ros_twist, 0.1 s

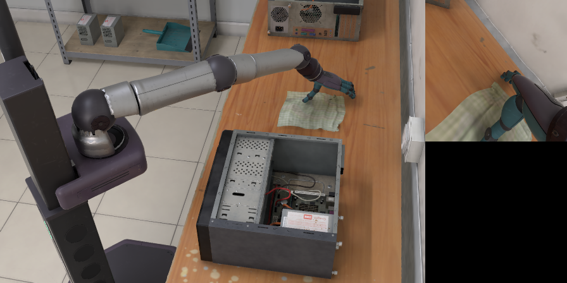R 849 -21 15, 1 0 -100, 92 -38 1, 96, tips 15 -32 110, 21 126 111, 4 126 111, -13 127 107, -30 122 87. Camera -205 -1105 1252, 35 63 -69, 84 -53 -7

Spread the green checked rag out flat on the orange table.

twist: {linear: {x: -0.096, y: -0.173, z: 0.059}, angular: {x: -0.09, y: -0.01, z: -0.44}}
gripper: {position: 0.096}
thumb: {thumb_x: 0.000, thumb_y: 0.065, thumb_z: 0.046}
index: {index_x: 0.000, index_y: -0.060, index_z: 0.040}
middle: {middle_x: 0.000, middle_y: -0.060, middle_z: 0.040}
ring: {ring_x: 0.000, ring_y: -0.060, ring_z: 0.050}
little: {little_x: 0.010, little_y: -0.050, little_z: 0.050}
